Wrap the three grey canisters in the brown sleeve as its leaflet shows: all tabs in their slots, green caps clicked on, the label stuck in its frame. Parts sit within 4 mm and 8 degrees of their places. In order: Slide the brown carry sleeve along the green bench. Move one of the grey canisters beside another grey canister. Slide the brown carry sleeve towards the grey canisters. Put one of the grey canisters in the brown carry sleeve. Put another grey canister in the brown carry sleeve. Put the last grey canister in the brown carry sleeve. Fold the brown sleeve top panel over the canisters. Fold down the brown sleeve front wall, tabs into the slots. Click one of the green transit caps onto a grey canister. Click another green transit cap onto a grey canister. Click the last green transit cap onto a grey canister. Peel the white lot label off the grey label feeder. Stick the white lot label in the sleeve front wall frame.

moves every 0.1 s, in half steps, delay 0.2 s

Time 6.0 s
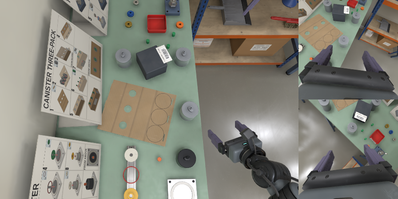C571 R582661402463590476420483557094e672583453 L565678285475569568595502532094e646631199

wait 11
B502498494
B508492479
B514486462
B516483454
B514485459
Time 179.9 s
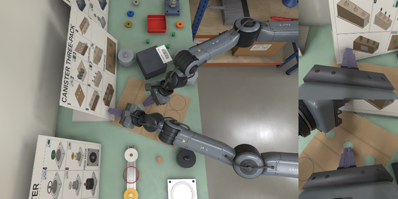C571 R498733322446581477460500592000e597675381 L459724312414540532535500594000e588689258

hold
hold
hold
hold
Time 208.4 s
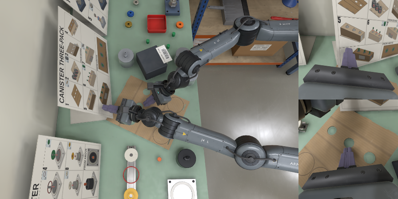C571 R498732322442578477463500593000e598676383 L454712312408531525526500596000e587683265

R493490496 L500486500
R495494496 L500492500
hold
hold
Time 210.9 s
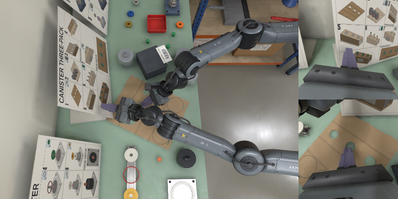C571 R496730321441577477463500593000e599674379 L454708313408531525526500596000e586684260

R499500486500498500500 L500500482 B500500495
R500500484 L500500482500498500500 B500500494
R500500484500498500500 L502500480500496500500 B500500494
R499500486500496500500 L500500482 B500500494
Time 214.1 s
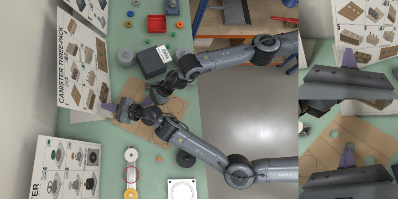C571 R496730321441578477463500593000e609668355 L454709313408531525527500596000e580692250

Re499502507 L500500494 B500500498
Re498502509
R500500500e498502509 L500500500
Re498502509
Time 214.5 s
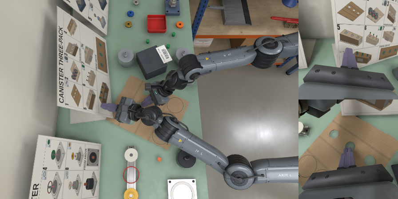C571 R496730321441577477464500593000e609668355 L454709313408531526527500596000e579692249

hold
hold
hold
hold
hold
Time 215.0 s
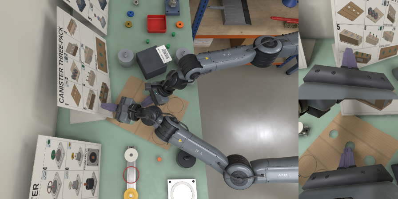C571 R496730321441577477464500593000e609668356 L454709313408531526527500596000e579692249

hold
R500500500
hold
hold
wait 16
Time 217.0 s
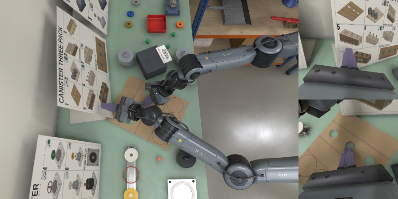C571 R496730321441577477464500593000e609668355 L454709313408531526527500596000e579692249

hold
hold
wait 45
R493500499499500504500e495512533 L497498500
R487502499496500510500e490524560 L494498500
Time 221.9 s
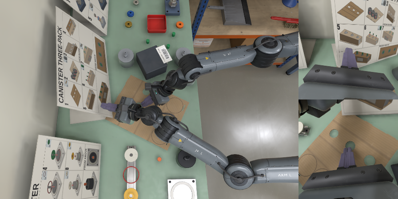C571 R496730321441577477464500593000e609668355 L454709313408531526527500596000e579692249

R486502504495500512500 L493498502
R487502499495500512500 L493498502
R487502497495500512500 L492496501
R487502497495500512500 L492498501
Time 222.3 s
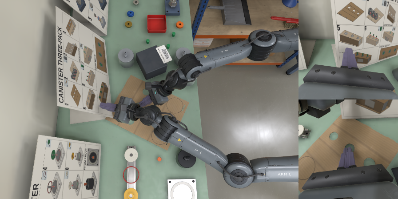C571 R493730322436573475464500593000e608672365 L452708313408531526527500596000e579691250

R486502501495500512500 L492498501
R487502502495500512500 L492498501
R493502499 L493498499
R498504499 L493498499
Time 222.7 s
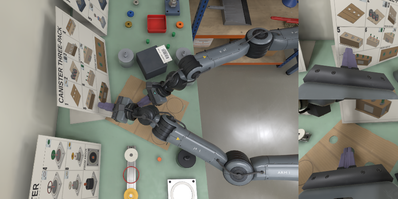C571 R490731321429565473464500593000e608677371 L450708313408531526527500596000e578689253

R500506500 L493498499
R500506500 L493498502
R500506500 L493498502
R500504500 L493498502
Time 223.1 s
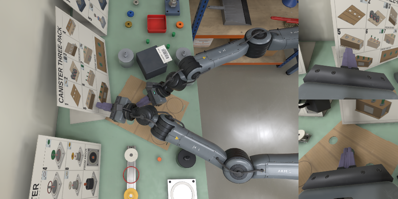C571 R490732321429565473464500593000e608677371 L449707313408531526527500596000e578688254

R500504500 L493498499
R502504501 L492496501
R503504503
R505506504
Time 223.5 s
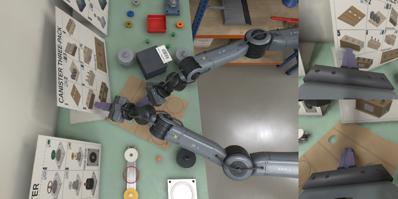C571 R490732321429564473464500593000e608678371 L447707313408531526527500596000e577687257

R507508504500500500500
R509510505
R510512506
R510512506
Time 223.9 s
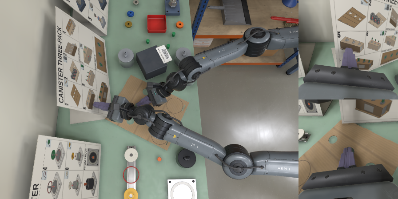C571 R490732321428563472464500593000e608679373 L446706313408531526527500596000e577686258

R512514508
R515516508
R515518508
R513518509
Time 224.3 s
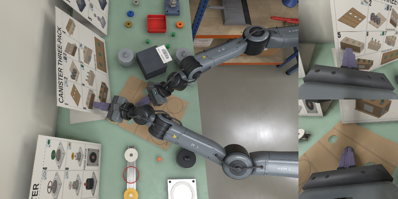C571 R491732322428563472464500593000e608680376 L446706313408531526527500596000e577686258

hold
R512520508
hold
hold
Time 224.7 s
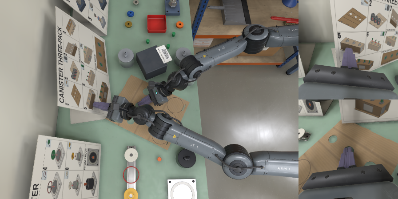C571 R492732322427562471464500593000e608680378 L446706313408531526527500596000e577686258

hold
hold
L503506500
L506508500
hold
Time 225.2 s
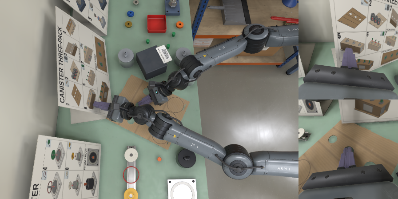C571 R492732322427563472464500593000e609680378 L447706314408531526527500596000e577686257

hold
L503506500
hold
hold
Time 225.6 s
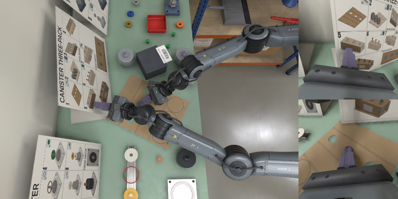C571 R492732322427563472464500593000e609680378 L447707314408530526527500596000e577687257

hold
hold
hold
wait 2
L500502500
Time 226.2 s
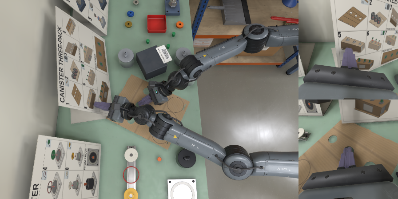C571 R492732323427563472464500593000e609680378 L447707314408531526527500596000e577687257

L498502499
L496502499
L496502499
L494502498
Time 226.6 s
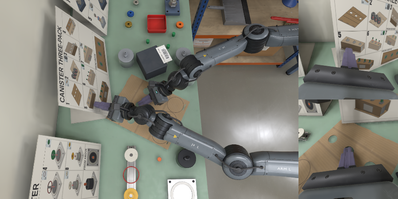C571 R492732323427563472464500593000e609680378 L447707314408531526527500596000e577686258

L495500496
L494500495
L493500496
L493500496
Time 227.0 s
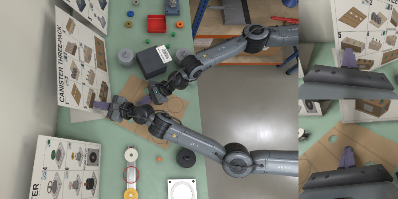C571 R492732323427562472464500593000e609680378 L446706314409531526527500596000e577685259

L491500495
L492498493
R513520501 L492500493
L491500492
